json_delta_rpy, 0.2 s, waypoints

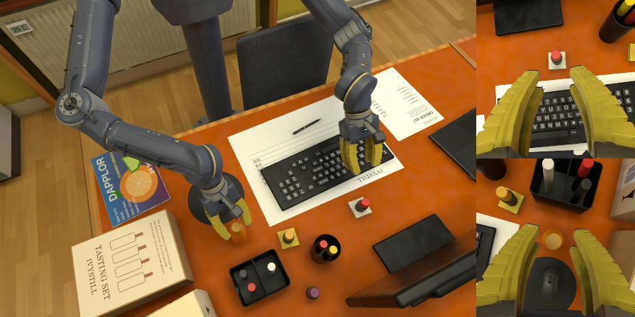R 794 -117 935, 48 13 -87, 26 -97 0, 48. L 756 286 962, 59 4 -81, 7 -100 0, 42. Camera 1003 -117 1754, -45 8 -89, 31 95 -7

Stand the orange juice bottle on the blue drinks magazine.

{"right": {"position": {"x": 7.3, "y": 3.8, "z": -16.0}, "grip": 0.43}, "left": {"position": {"x": 0.1, "y": 0.0, "z": -0.2}, "grip": 0.37}}
